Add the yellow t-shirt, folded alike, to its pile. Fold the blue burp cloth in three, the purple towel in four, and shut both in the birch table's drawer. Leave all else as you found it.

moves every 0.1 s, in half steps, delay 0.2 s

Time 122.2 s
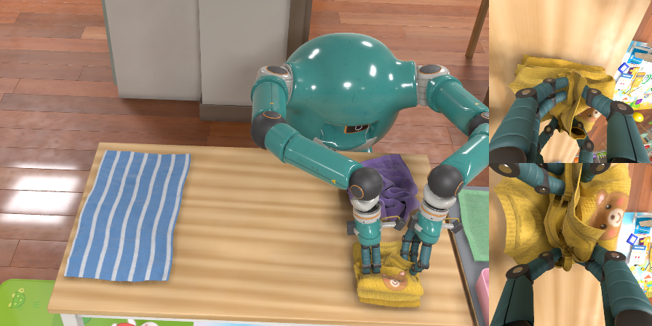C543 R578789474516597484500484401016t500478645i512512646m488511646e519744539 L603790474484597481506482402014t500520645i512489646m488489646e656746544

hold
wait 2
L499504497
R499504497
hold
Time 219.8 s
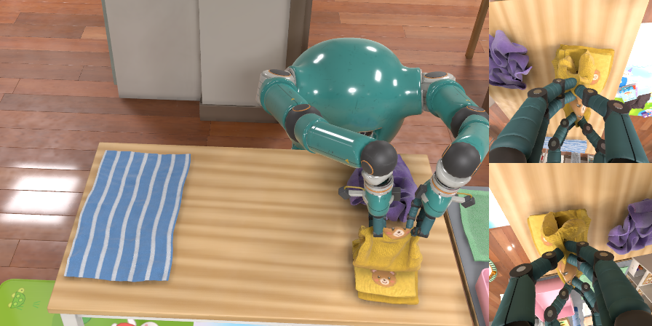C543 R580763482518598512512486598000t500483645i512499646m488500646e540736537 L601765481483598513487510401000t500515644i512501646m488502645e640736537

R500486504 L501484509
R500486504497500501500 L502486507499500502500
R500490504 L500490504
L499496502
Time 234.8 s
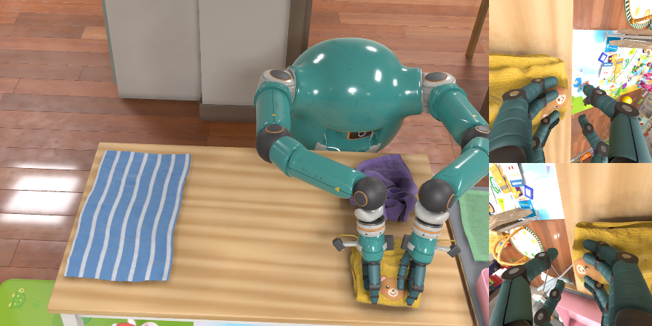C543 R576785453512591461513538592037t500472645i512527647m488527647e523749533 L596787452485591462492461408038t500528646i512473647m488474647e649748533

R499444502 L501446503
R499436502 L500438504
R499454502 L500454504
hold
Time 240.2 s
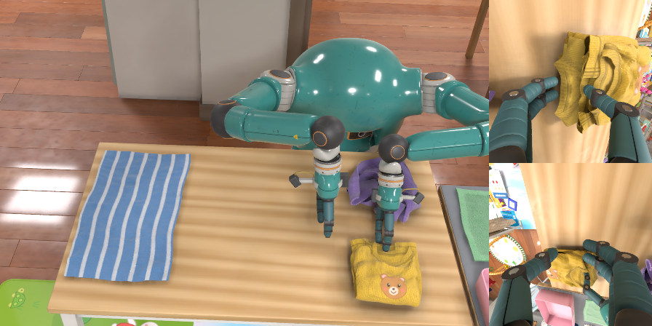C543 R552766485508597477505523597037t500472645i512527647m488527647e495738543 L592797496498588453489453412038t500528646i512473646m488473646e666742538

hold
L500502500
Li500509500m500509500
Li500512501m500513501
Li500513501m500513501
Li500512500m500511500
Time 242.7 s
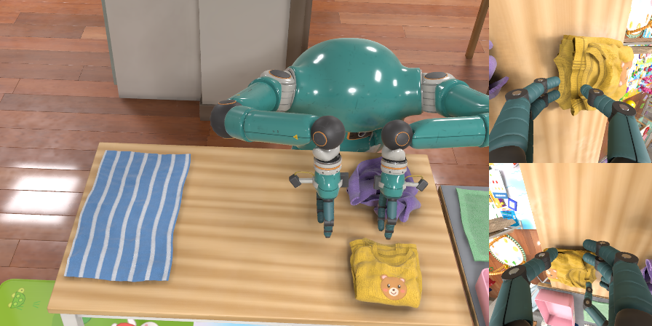C543 R552766485508597477505523597037t500472645i512527647m488527647e495738543 L592785497498590457489457410031t500524646i512476647m488476647e665737539

L496494464515500499500
L495496457518500498500e461502490
L495498456518500498500e460502492
L496498471
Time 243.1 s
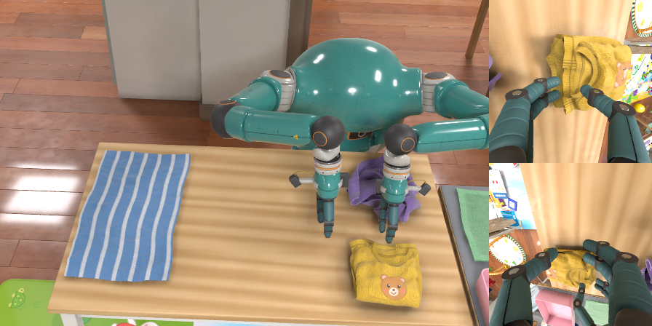C543 R552766485508597477505523597037t500472645i512527647m488527647e495738543 L591783492498594467489467406031t500524646i512476647m488477647e661738538

hold
hold
hold
L500512496504500501500t500498500i500502500m500502500
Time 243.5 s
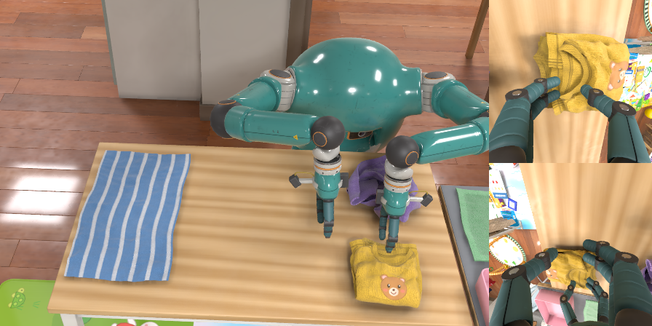C543 R552766485508597477505522597037t500472645i512527647m488527647e495738543 L590783486499597474489474404031t500524646i512476647m488477647e655738536

L498524493506500500500t500492497i500507498m500506498
L499530491506500500500t500497499i500503499m500502499
L498526493506500500500t500491497i500507498m500507498
L498516495t500500501i500501500m500500501
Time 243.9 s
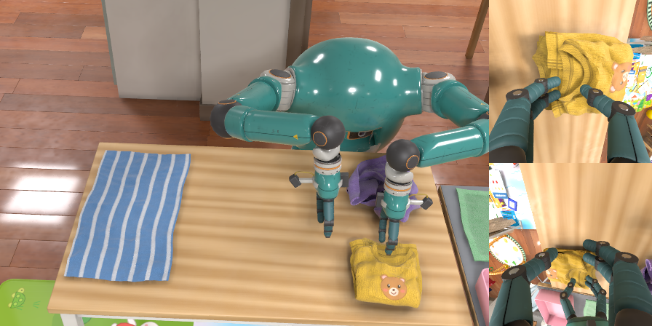C543 R552766485508597477505523597037t500472645i512527647m488527647e495738543 L590786485499597477489477403027t500522645i512478647m488478646e654739536

L498506499t500495499i500504499m500504499
Lt500505502i500497501m500497501
Lm500498501
hold
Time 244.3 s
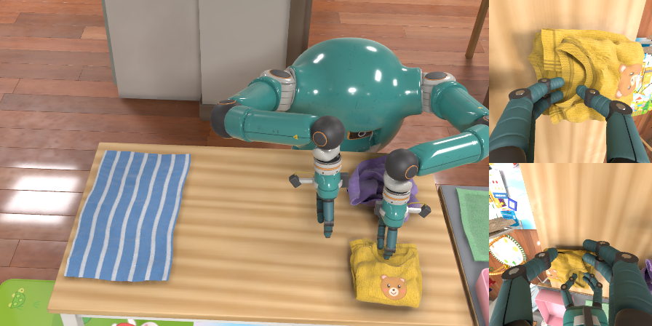C543 R552766485508597477505523597037t500472645i512527647m488527647e495738543 L589790484499598479489479403018t500517644i512483645m488482646e653742535

L500510500i500498501
L500518500
hold
L500504500
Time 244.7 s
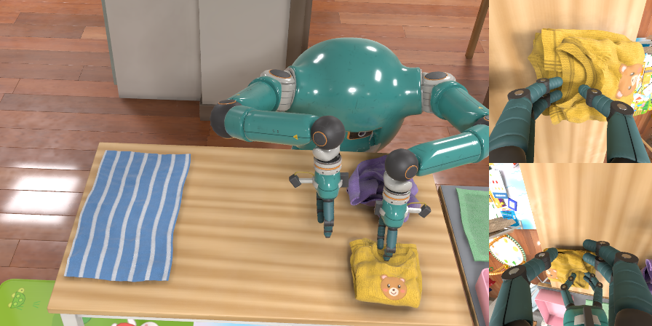C543 R552766485508597477505523597037t500472645i512527647m488527647e495738543 L590790484499598479489479403024t500521645i512480646m488480646e653742535

hold
hold
L501502503t500495500i500505500m500505500
L502502507
L501502509i500505500m500505500
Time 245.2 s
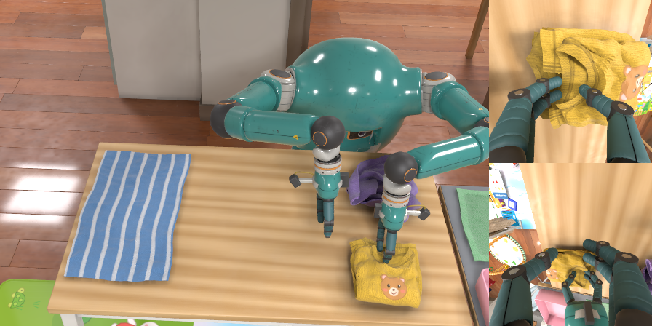C543 R552766485508597477505523597037t500472645i512527647m488527647e495738543 L590792484499598479489479403025t500521645i512480647m488480647e654743535

L502500507t500495500i500505500m500505500
L500500506t500496500i500505500m500505500
L500500506t500496500i500505500m500505500
L500502504t500495500i500505500m500505500
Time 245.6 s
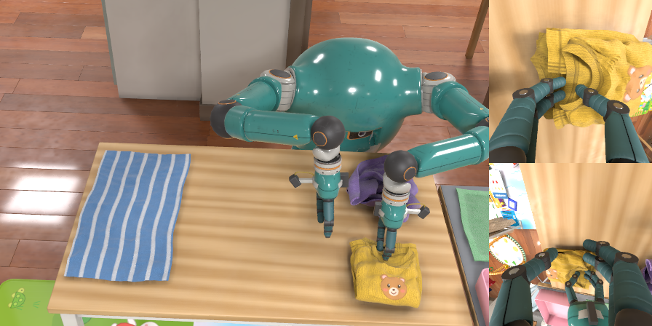C543 R552766485508597477505523597037t500472645i512527647m488527647e495738543 L590792486499598479489479403012t500515645i512486647m488486647e655743535

L501502503i500505500m500505500
L501500503t500496500i500505500m500505500
Lt500495500i500505500m500505500
Li500505500m500505500
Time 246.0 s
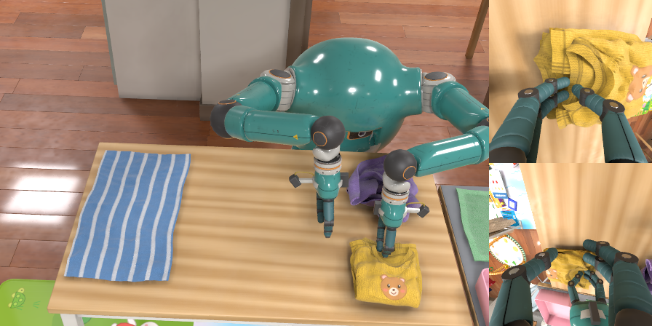C543 R552766485508597477505523597037t500472645i512527647m488527647e495738543 L590792487499598479489479403002t500510645i512491647m488492647e655743535

Lt500495500i500505500m500505500
Lt500495500i500505500m500505500
Lt500495500
Lt500487494i500511495m500511495
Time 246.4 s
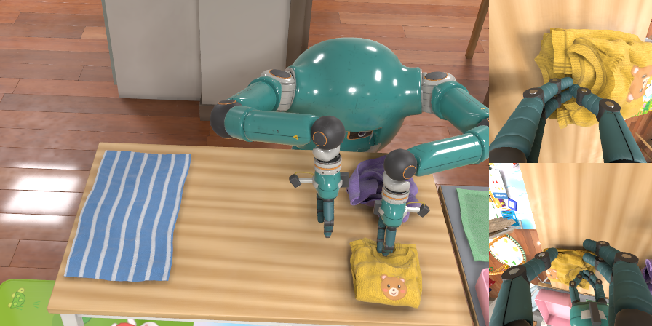C543 R552766485508597477505523597037t500472645i512527647m488527647e495738543 L590792487499598479489479403000t500506646i512496647m488496647e656743535

Lt500475484i500521488m500521488
Lt500467475i500529482m500528482
Lt500469477
Lt500472479i500525484m500524485
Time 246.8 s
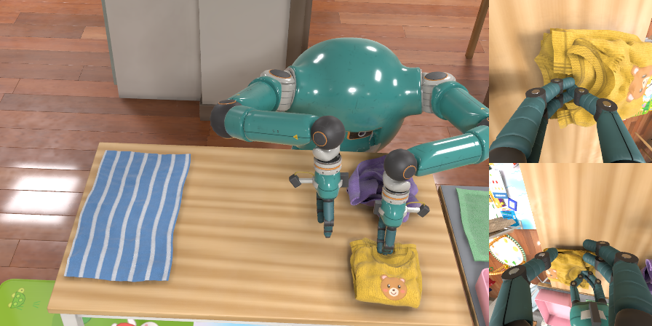C543 R552766485508597477505523597037t500472645i512527647m488527647e495738543 L590792487499598479489479403000t500502645i512499647m488500646e656743535

Lt500479484i500518488m500518489
Lt500482486i500514491m500514491
hold
Lt500484488m500515490
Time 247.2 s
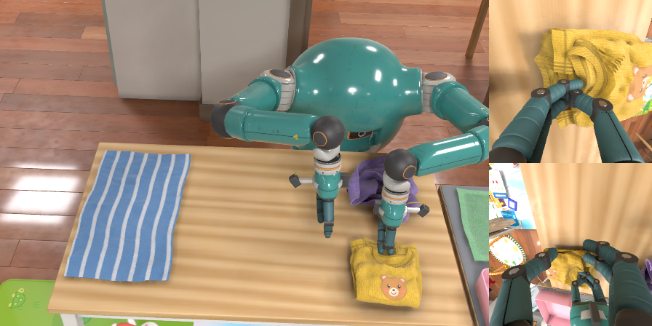C543 R552766485508597477505523597037t500472645i512527647m488527647e495738543 L590792487499598479489479403000t500490639i512509641m488509641e656743535

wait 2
L500494504503500499500t500485489i500514491m500514491
L500486506504500500500t500494495i500502497m500502497
L500482506504500500500t500517505i500482503m500482503
L501484503504500500500t500531508i500471505m500471505
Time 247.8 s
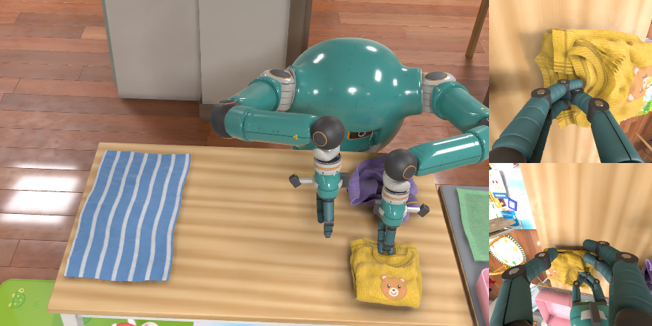C543 R552766485508597477505523597037t500472645i512527647m488527647e495738543 L590792487499598480489480403000t500489638i512509642m488509642e655742535

L500488500504500500500t500531508i500474504
L498490499504500500500t500529508i500474506m500473506
L499492497504500500500t500525508i500477506
L501492498504500500500t500524507i500481505
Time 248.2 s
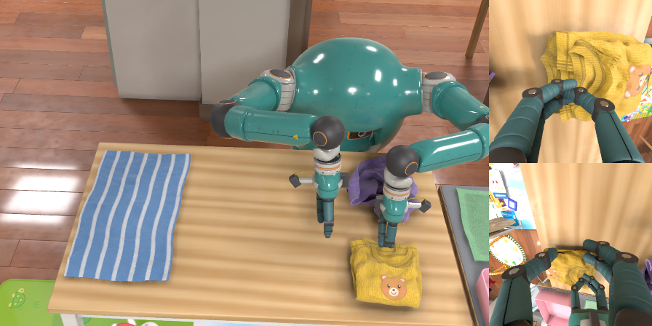C543 R552766485508597477505523597037t500472645i512527647m488527647e495738543 L590789488499599484489484402000t500495637i512501641m488500641e654741535

L501492496504500500500
L500492496504500501500m500498500
L498494493504500501500
L499496491504500500500
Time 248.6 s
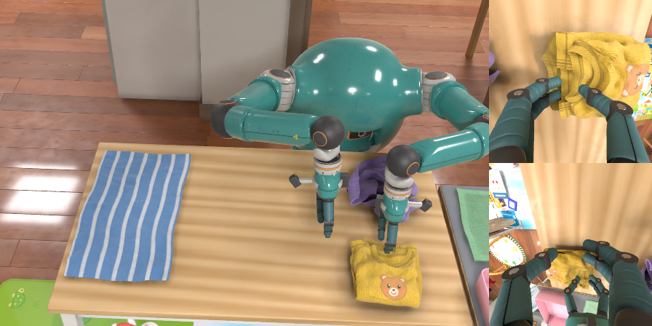C543 R552766485508597477505523597037t500472645i512527647m488527647e495738543 L590787488500599487488487402027t500522646i512478647m488478647e652741535

L500496489504500500500
L500496489504500500500
L500498487504500500500
L500498487504500500500
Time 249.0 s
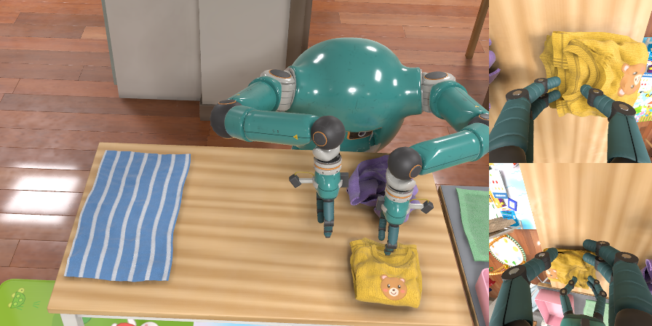C543 R552766485508597477505523597037t500472645i512527647m488527647e495738543 L590786486499600490489490401030t500524646i512477647m488477647e650741535

L501500492
hold
hold
L499510497503500499500t500499500i500501500
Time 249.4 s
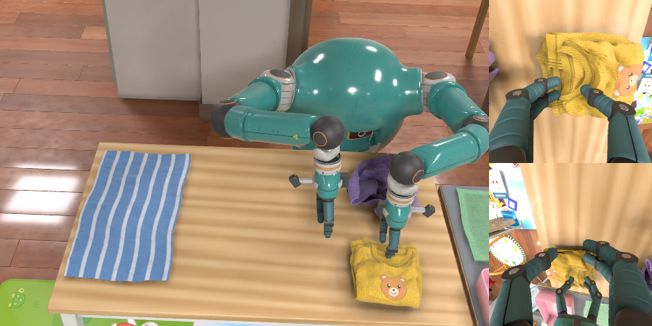C543 R552766485508597477505523597037t500472645i512527647m488527647e495738543 L590785483500600493489493401030t500524646i512477647m488477647e646741535

L498520495504500500500t500496499i500503499m500503499
L498526495506500500500t500498500i500502500m500502500
L500524496t500496499i500503499m500503499
L499514497503500499500t500501500i500500501m500500501
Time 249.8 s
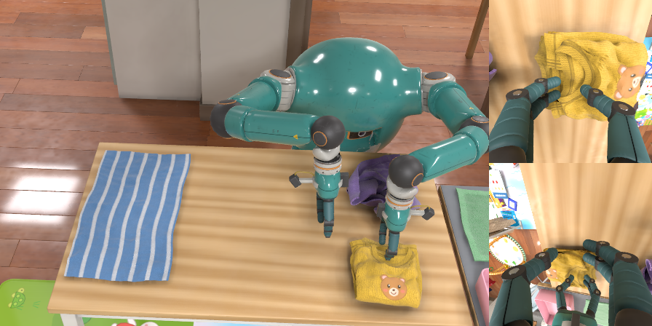C543 R552766485508597477505523597037t500472645i512527647m488527647e495738543 L590787483500600495489495401028t500523646i512478647m488478646e645742534

hold
hold
hold
L500508500
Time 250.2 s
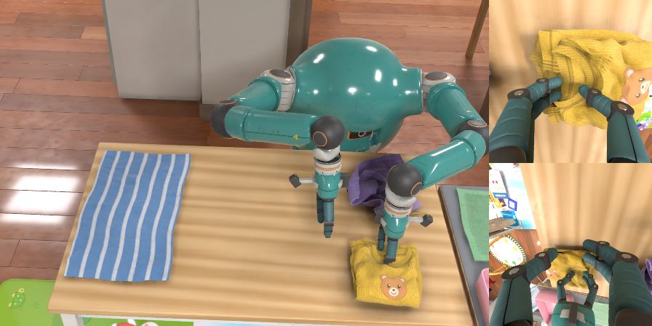C543 R552766485508597477505523597037t500472645i512527647m488527647e495738543 L590791482500600497489498401026t500521645i512479647m488479647e644744534

L500516500i500500499
hold
L500504500
hold
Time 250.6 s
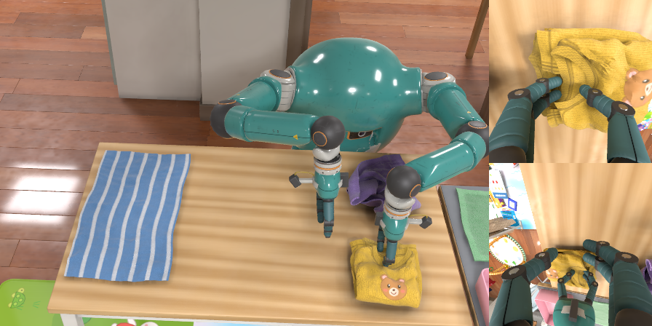C543 R552766485508597477505523597037t500472645i512527647m488527647e495738543 L590793482500600497489497401027t500522645i512479647m488479647e644745533

hold
L502502501504500501500t500496500i500504500m500506499
L501502503506500500500
L500500504t500496500
L500500506t500496500i500504500m500505500
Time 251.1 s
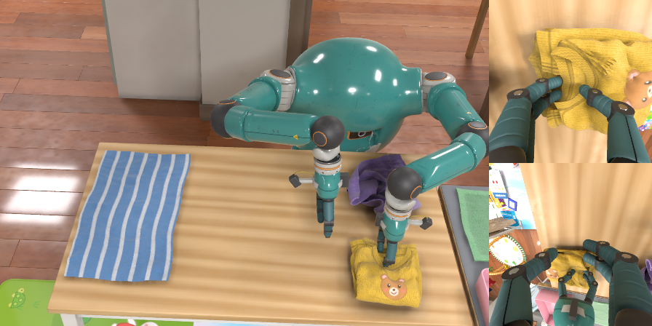C543 R552766485508597477505523597037t500472645i512527647m488527647e495738543 L590793483500600499489499401024t500521645i512480646m488481647e644745533

L502500507t500496500i500504500m500504500
L499500508t500496500i500504500m500504500
L499500508t500496500i500504500m500505500
L502500507t500496500i500504500
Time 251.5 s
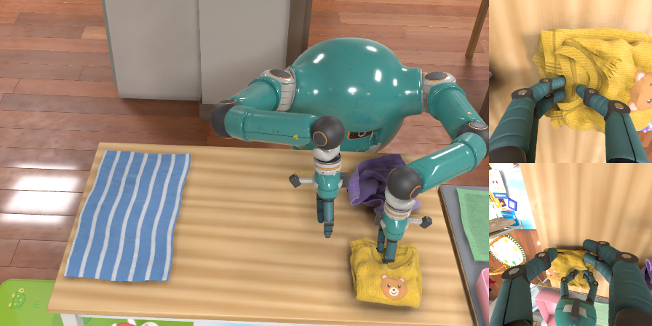C543 R552766485508597477505523597037t500472645i512527647m488527647e495738543 L590793484500600500489500401014t500516645i512485646m488486646e645745533

L502500505t500496500i500504500m500504500
L500500504t500496500i500504500m500505500
Lt500495500i500504500m500505500
Lt500495500i500504500m500505500
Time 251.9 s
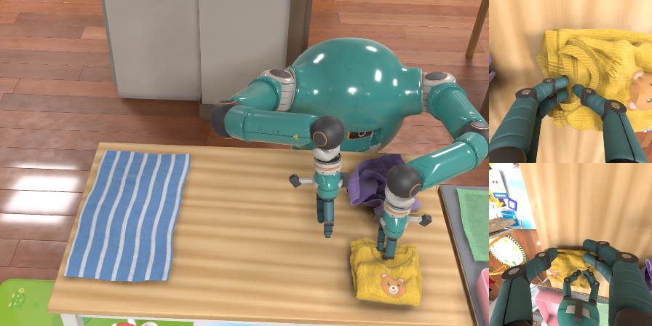C543 R552766485508597477505523597037t500472645i512527647m488527647e495738543 L590793486500600500489500401006t500512645i512489646m488490646e646745533

Lt500495500i500504500m500505500
Lt500494500i500505500m500506500
Lt500493499i500505500m500507499
Lt500498499i500506500
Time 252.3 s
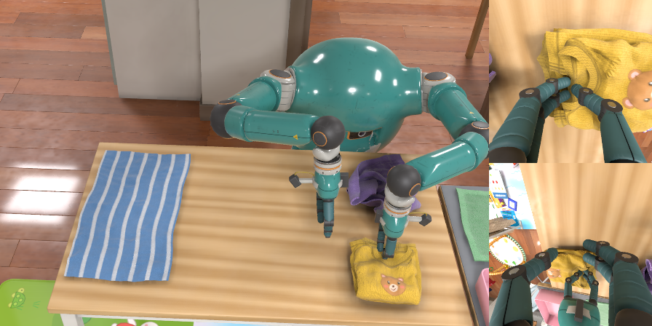C543 R552766485508597477505523597037t500472645i512527647m488527647e495738543 L590793486500600500489500401000t500509646i512492647m488494648e646745533

Li500507499
Lt500483492i500512494m500514493
Lt500470483i500520488m500522487
Lt500462475i500526483m500529482
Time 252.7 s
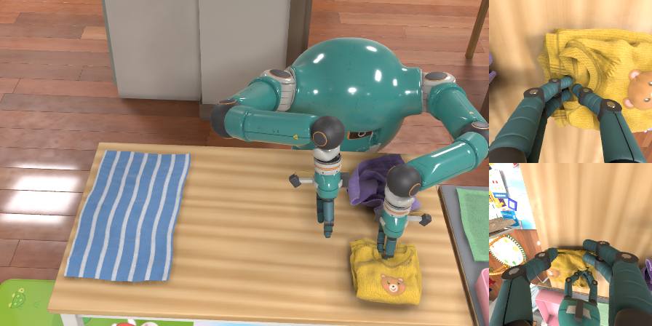C543 R552766485508597477505523597037t500472645i512527647m488527647e495738543 L590793486500600500489500401000t500510647i512495648m488496648e646745533

hold
hold
Lt500466476
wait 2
L499488502
L501478503497500501500
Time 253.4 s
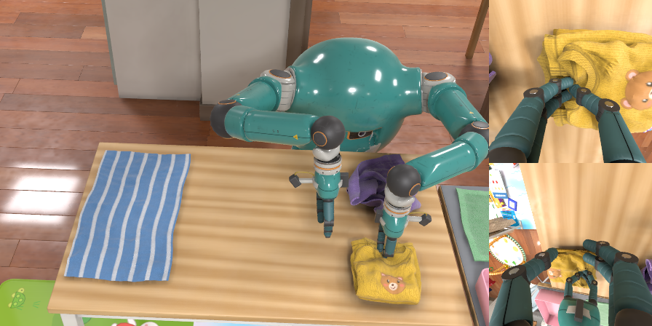C543 R552766485508597477505523597037t500472645i512527647m488527647e495738543 L590793486500600500489500401000t500506646i512496647m488496648e646745533

L500474504
L502478505
L502482507
L502486507
